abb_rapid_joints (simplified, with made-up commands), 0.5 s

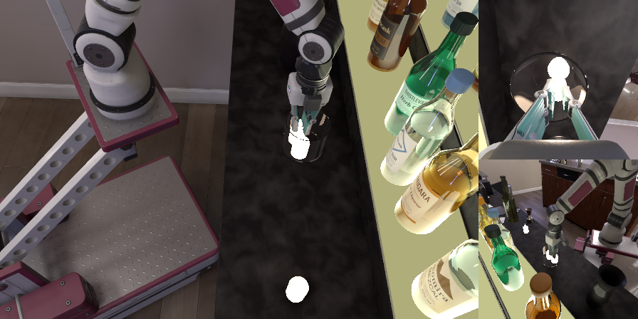R joints 32 26 -18 111 11 45 57, 583 -338 77, 0 0 -100, -92 39 0, 13. Torso joints 434. Camera 177 -759 777, 27 48 -83, 88 -48 1
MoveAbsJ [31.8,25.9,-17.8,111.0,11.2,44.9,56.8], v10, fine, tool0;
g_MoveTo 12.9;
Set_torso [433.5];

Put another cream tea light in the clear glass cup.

MoveAbsJ [31.8,26.2,-17.9,110.9,11.2,45.1,56.8], v10, fine, tool0;
g_MoveTo 27.9;
